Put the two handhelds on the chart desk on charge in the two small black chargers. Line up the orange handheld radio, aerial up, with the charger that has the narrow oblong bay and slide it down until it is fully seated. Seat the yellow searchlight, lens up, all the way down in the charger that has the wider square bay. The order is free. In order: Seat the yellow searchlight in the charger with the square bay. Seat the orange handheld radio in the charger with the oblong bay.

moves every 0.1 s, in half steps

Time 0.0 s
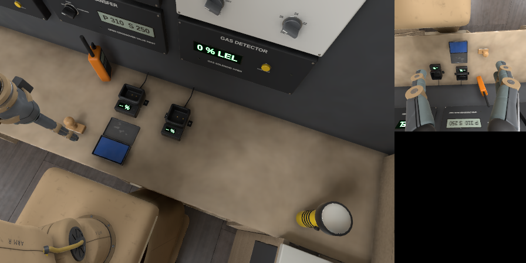C570 R424618301500600500406500534106t500437622i510562623m490562623e440551252

R504500501
R517504499502504501500t500506500i500494500m500494500
R540512494506508502500t500512500i500489500m500489500
R566520492512514502500t500511500i500489500m500489500
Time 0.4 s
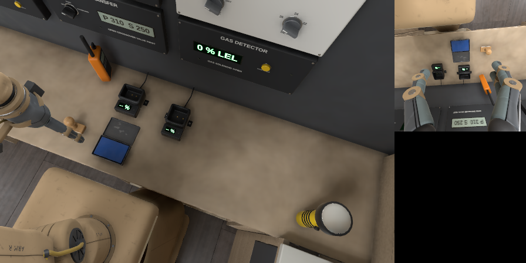C570 R429619301499600504408498538095t500445623i510554624m490554624e441550249

R586524487517522499500t500509499i500490499m500490499
R593528485518528497500t500507499i500490499m500490499
R592528487516532495500t500506500i500496500m500496500
R590528489516534495500t500506500i500495500m500495500
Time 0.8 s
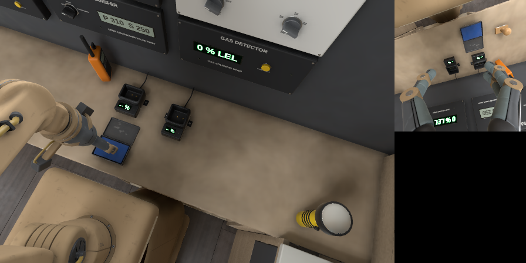C570 R447625298502599516416493554077t500453622i510545623m490545623e442550240

R588528488515534492500t500500501i500495500m500495500
R590526487513534492500t500513501i500484500m500484500
R592526487511536491500t500501500i500499500m500499500
R597530487510536488500t500507499i500496500m500496500
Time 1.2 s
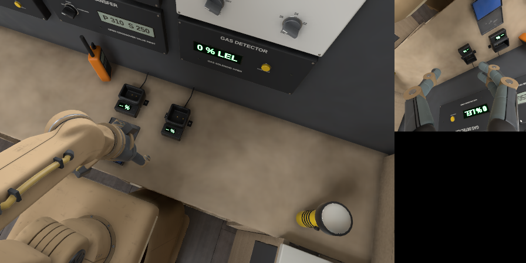C570 R466631296511596525433489574060t500461623i510535623m490535623e440550240

R599530487511534487500t500497499i500506500m500506500
R601530486509532486500
R604532485509530486500
R604532483509528486500t500498500
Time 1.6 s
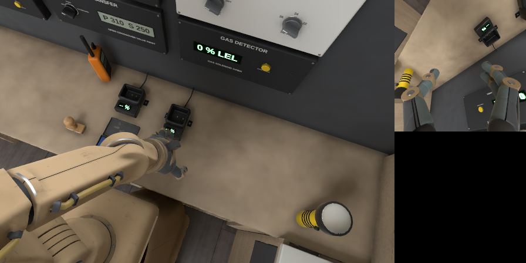C570 R491639292527592528454487588068t500458622i510541623m490541623e446550248

R602532478507526483500
R599536473505524483500i500501500m500501500
R598536468505522483500
R597538459504520480500
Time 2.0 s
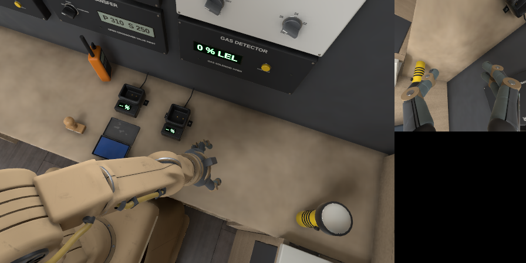C570 R512646287542587526469487594070t500457622i510541623m490541623e459554255

R595540453504520480500
R592540448502518480500
R587540444501518477500
R585542445499518477500
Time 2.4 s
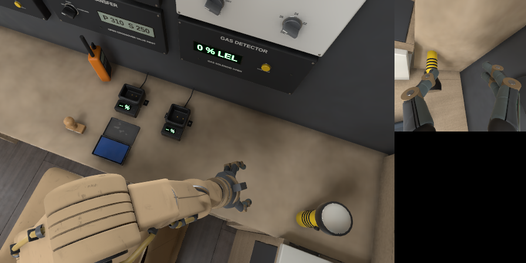C570 R531655275558579521480489597070t500457622i510541623m490541623e475561256

R582542446498516474500
R582544448496512472500
R582544448496512472500
R579542450495510469500
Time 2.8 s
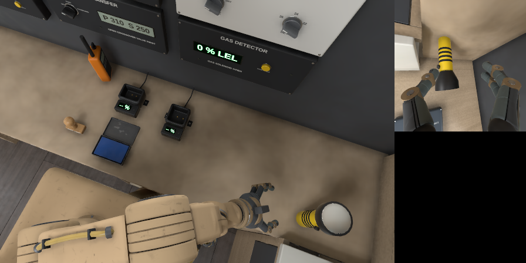C570 R550665264574566514487494599070t500457622i510541623m490541623e489575253

R574540452494510467500
R561534461495508471500
R542524474495504477500
R523514486496502486500
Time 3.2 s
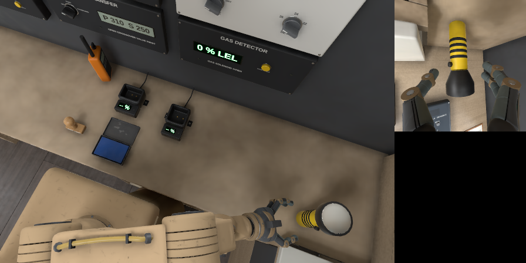C570 R562671256586551509490500600070t500457622i510541623m490541623e497590250

R509506497
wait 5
R501500503
hold
hold
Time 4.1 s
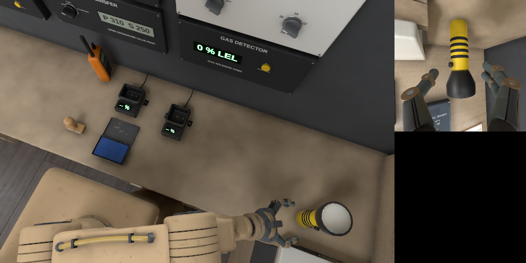C570 R563671256586550508491500600070t500457622i510541623m490541623e498592250

R504502501
R518510502
R533520502
R545528504
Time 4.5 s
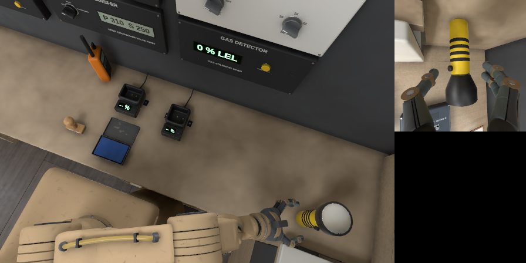C570 R568674256586550508491500600070t500457622i510541623m490541623e498595250

R551532506
R547528504
R539522504
R532520504500502500500
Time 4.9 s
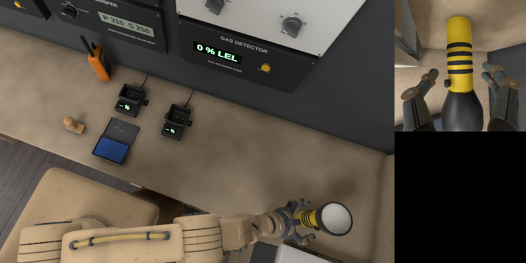C570 R577679257586550508491500600070t500457622i510541623m490541623e500606250

R530518503
R527516502
R522514503
R514508502
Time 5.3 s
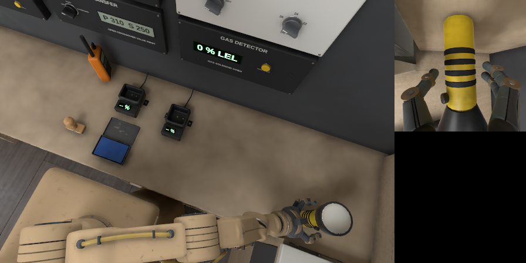C570 R583683257586550507492500600070t500457622i510541623m490541623e500614250

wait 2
R499500502
Rt500503500i500498500m500498500
Rt500505500i500495500m500495500
hold
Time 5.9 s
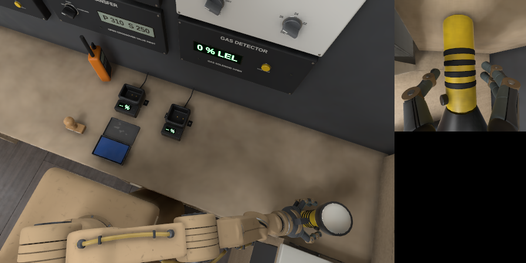C570 R583684257586550507492500600064t500461622i510539623m490539623e499615250

Ri500495500m500495500
Ri500495500m500495500
Rt500501500i500495500m500495500
Rt500502500i500495500m500495500
Rt500503500i500495500m500495500
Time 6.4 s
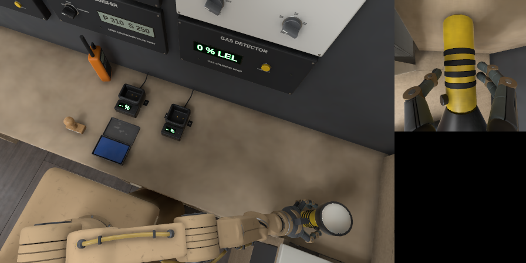C570 R583684257586550507492500600056t500463622i510533623m490533623e499615250

Rt500504500i500495500m500495500
Rt500505500i500495500m500495500
Rt500505500i500495500m500495500
Rt500505500i500499500m500495500
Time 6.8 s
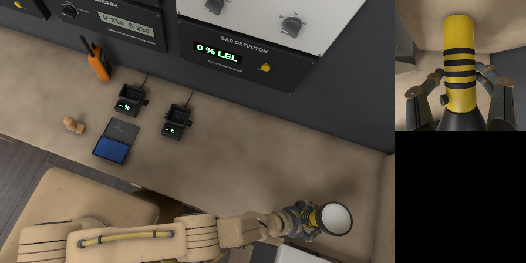C570 R583684257586550507492500600046t500468622i510528623m490528623e499615250

Rt500505500m500500499
Rt500506499i500495499m500495499
Rt500520494i500483495m500483495
Rt500532487i500473491m500473491
R500496500t500535484i500470489m500470489
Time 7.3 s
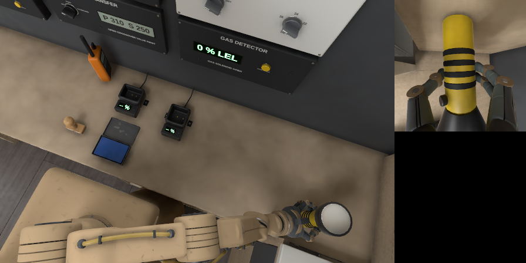C570 R583684257586550507492500600040t500472622i510526623m490525623e499615250

R500478500t500536483i500470489m500470489
R499458502
R499454502t500535484
R499458502
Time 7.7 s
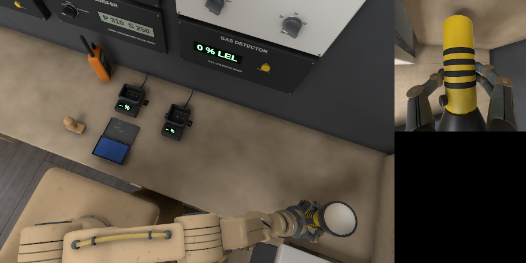C570 R583676257586550507492500600039t500472622i510526623m490525623e500608250

R500474500
R500490500
hold
R499498502
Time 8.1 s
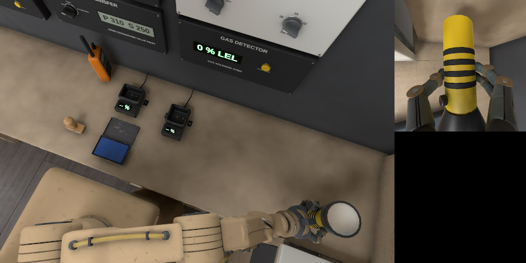C570 R583674257586550507492500600039t500472622i510526623m490525623e500605250

R496498505500498500500
R480496517500492500500
R461494532500486500500
R442494549500478500500
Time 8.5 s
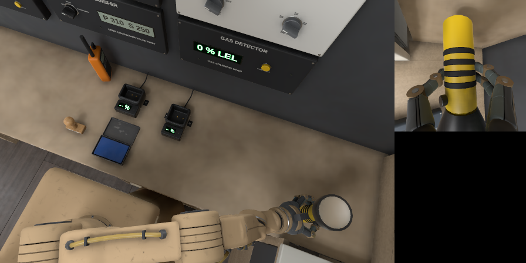C570 R579673261586550512486500599039t500472622i510526623m490525623e499601251

R429494559499472502500
R422492566499470502500
R419492569501470503500
R419492569501468503500
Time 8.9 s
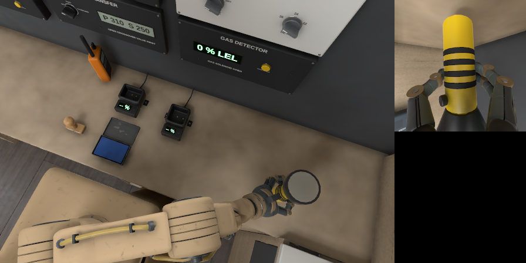C570 R560671277580551532462500593039t500472622i510526623m490525623e497593254

R419492569499468502500
R419492569499468502500
R419492569499468502500
R419492569499468502500
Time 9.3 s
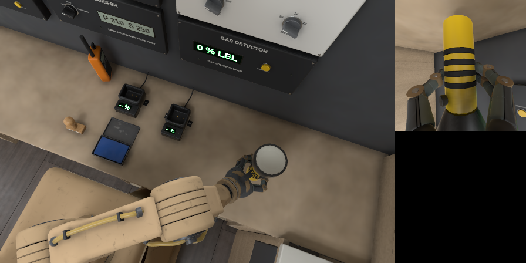C570 R542670292570552549442500581039t500472622i510526623m490525623e494588260

R419492569501468503500
R420494567501468503500
R420494567500468500500
R419492569500468500500
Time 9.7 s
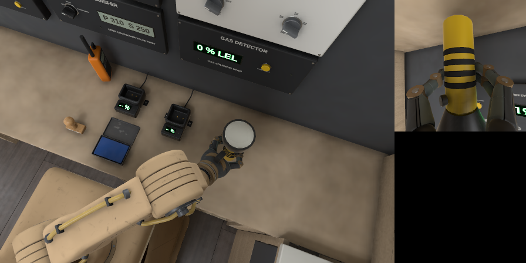C570 R524668307556553564425500566039t500472622i510526623m490525623e490585268

R419492569499468502500
R419492569499468502500
R419492569499466502500
R420492567499466502500
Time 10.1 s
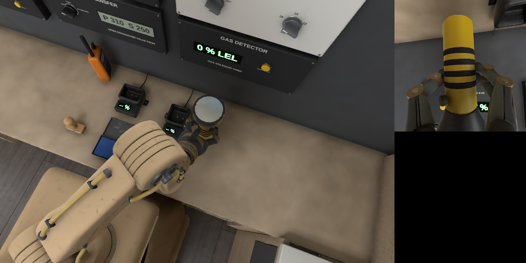C570 R508667321541554574413500549039t500472622i510526623m490525623e483583278

R422492566499468502500
R427492565499470502500
R433492558499472502500
R446492546499478502500
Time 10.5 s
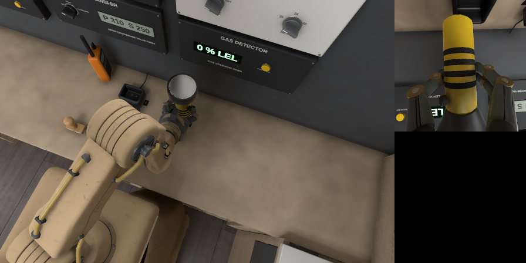C570 R489665336522555581404499527039t500472622i510526623m490525623e474581285

R460494533500484500500
R478498516500490500500
R494498505
hold
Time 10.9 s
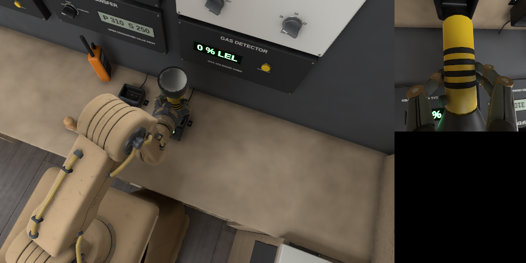C570 R485665340517555582402499521039t500472622i510526623m490525623e471581287

hold
hold
hold
R501498496
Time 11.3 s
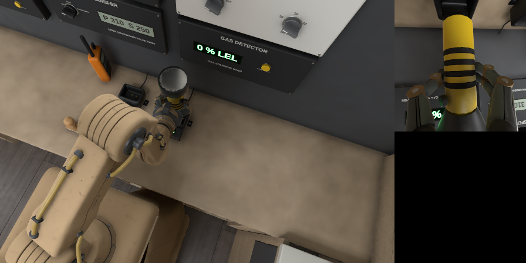C570 R485665340517555582402499521039t500472622i510526623m490525623e471581287

hold
hold
hold
R502514501
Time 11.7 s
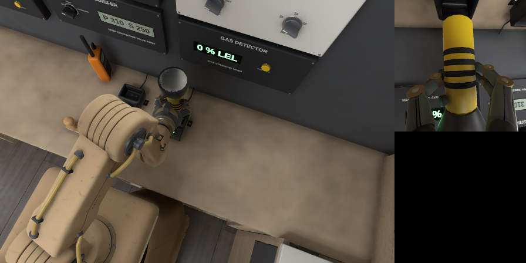C570 R485665340517555582402499521039t500472622i510526623m490525623e471581287

R504526501
R504528501
R504524501
R503520499
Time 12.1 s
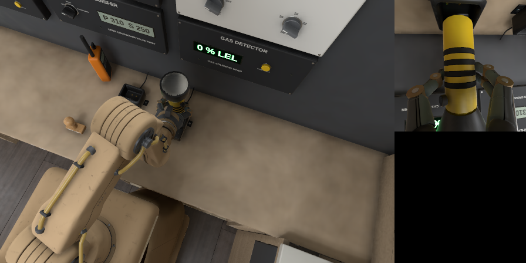C570 R486671340517555582402499521039t500472622i510526623m490525623e473587289

R503516497
R503516499
R500520500
R501524498
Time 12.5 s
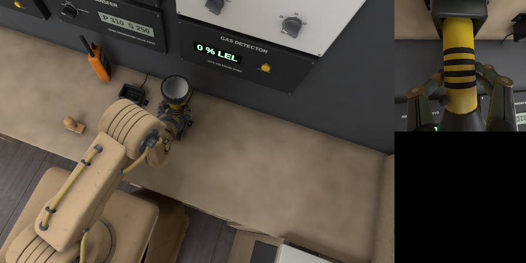C570 R486675340517555582402499521039t500472622i510526623m490525623e474591290

R501524498
R501522498
R501520498
R501512498
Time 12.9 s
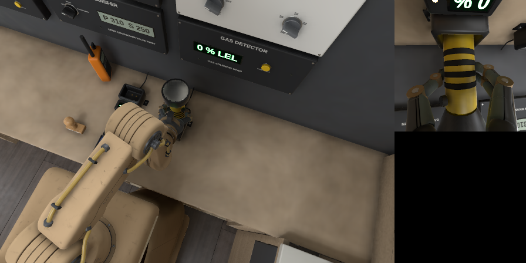C570 R486681340517554582402499521039t500472622i510526623m490525623e474596291

hold
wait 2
R502506501t500519494i500484496m500484496
Rt500500501i500499500m500499500
Rt500499500i500501500m500501500
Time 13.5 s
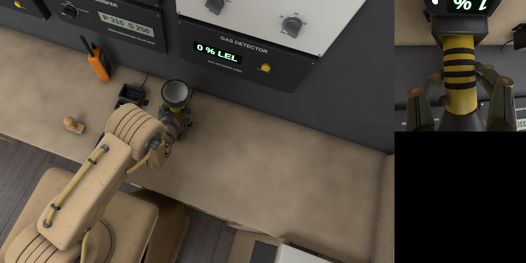C570 R485681340517554582402499521040t500472622i510526623m490525623e474597291

Rt500499500i500501500m500501500
Rt500499500i500502500m500502500
Rt500498500i500502500m500502500
Rt500492500i500509500m500510500
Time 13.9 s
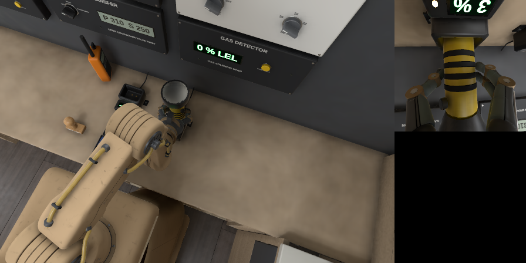C570 R486681340517555582402499521045t500469622i510529623m490528623e475597291

Rt500490500i500510500m500511500
Rt500493500i500508500
Rm500504500
hold
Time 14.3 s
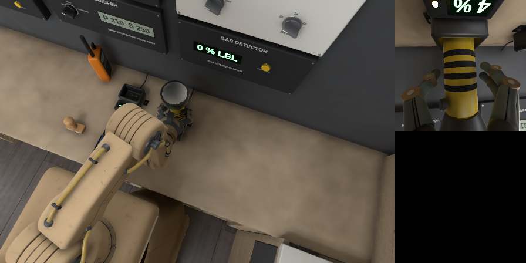C570 R486681340517555582402499521063t500461622i510538623m490538623e474597291

hold
hold
hold
R501498496
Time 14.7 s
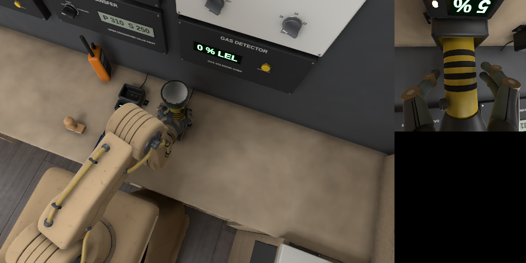C570 R486681340517555582402499521064t500460622i510539623m490538623e474597291

R498488480497500501500t500495500i500505500m500505500
R494478465493500502500
R492468451491500503500
R489464442489500503500t500499500i500501500m500501500
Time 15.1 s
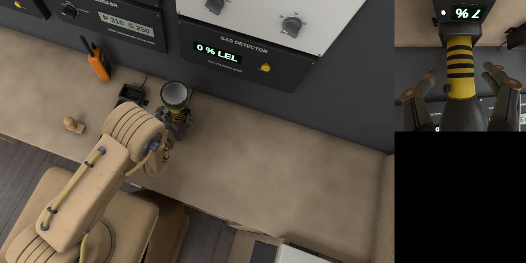C570 R484677333516559579402499521072t500456622i510543623m490542623e476590288

R483462442489498503500
R473464452491496501500t500501500
R453476489496488501500
R433488531502482501500
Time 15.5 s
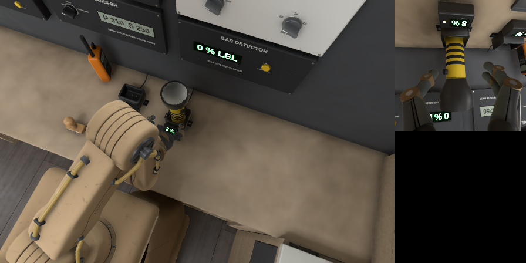C570 R477669324513564576401499517072t500457622i510543623m490543623e473580285

R427494552506480500500
R426498560509478499500
R426500562508478501500
R424498562508478501500
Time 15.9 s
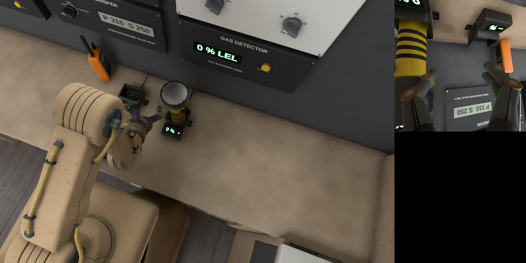C570 R460669337501560580400500502072t500457622i510543623m490543623e460581293

R424498560508478501500
R426500560508478501500
R426500562510478503500
R426498562510478503500
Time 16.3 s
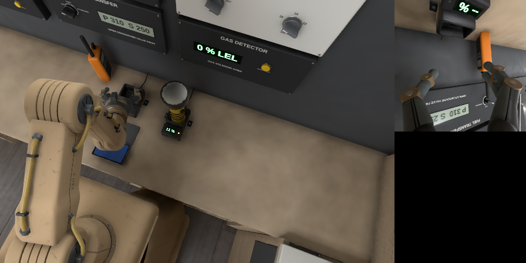C570 R444669348490556582401500487072t500457622i510543623m490543623e449584297

R431498560508478502500
R437498553508480502500
R449500541506484502500
R466500529504490501500
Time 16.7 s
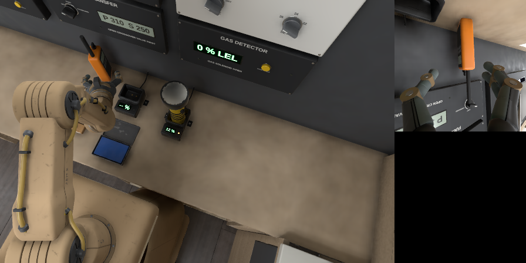C570 R427668362475551583404500472072t500457622i510543623m490543623e442589299

R485498514502494501500
hold
R502500501
hold
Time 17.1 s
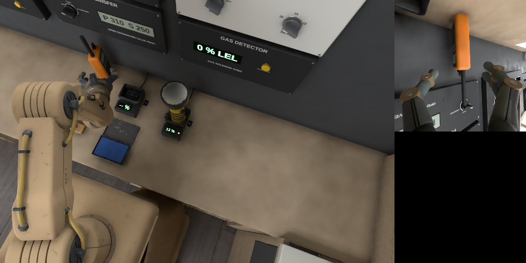C570 R425668364473550582405500469072t500457622i510543623m490543623e441589299

R501502503
R498510514
R492518531
R488526544
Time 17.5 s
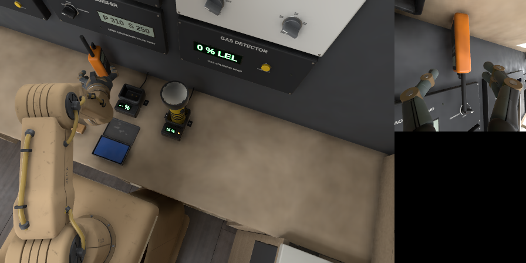C570 R424671367473550582405500469072t500457622i510543623m490543623e440593300

R486532550
R488528544
R491522535
R492520531
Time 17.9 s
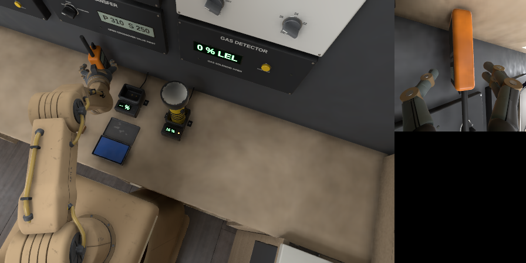C570 R421676376473550582405500469072t500457622i510543623m490543623e438603302

R493518529
R491516527
R493514523
R498508512
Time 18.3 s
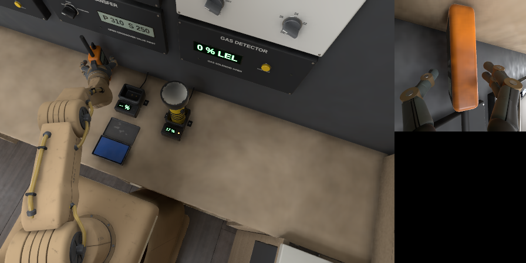C570 R419681383473550582405500469072t500457622i510543623m490543623e437612302

hold
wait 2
Rt500502500i500497500m500497500
Rt500504500i500494500m500495500
Rt500504500
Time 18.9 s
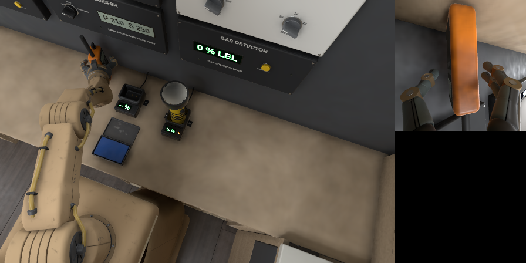C570 R419681384473550582405500469068t500458622i510541623m490540623e437613302

Rt500503500i500495500m500495500
Rt500502500i500495500m500495500
Rt500502500i500495500m500495500
Rt500502500i500495500m500495500
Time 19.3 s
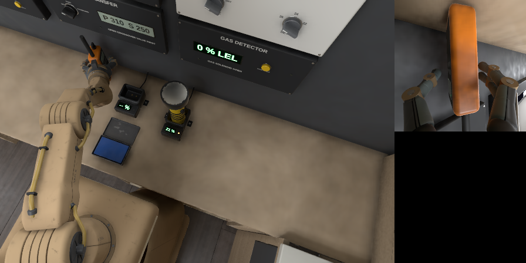C570 R419681384473550582405500469057t500462622i510533623m490534623e437613302

Rt500503500i500495500m500495500
Rt500505500i500495500m500495500
Rt500505500i500495500m500495500
Rt500505500i500495500m500495500
Rt500505500i500495500m500495500
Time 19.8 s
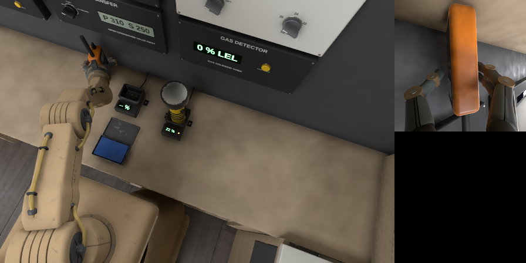C570 R419681384473550582405500469046t500467622i510528623m490528623e437613302

Rt500505500i500495500m500495500
Rt500505500i500500501m500495500
Rt500505500i500501500m500495500
Rt500505500m500495500
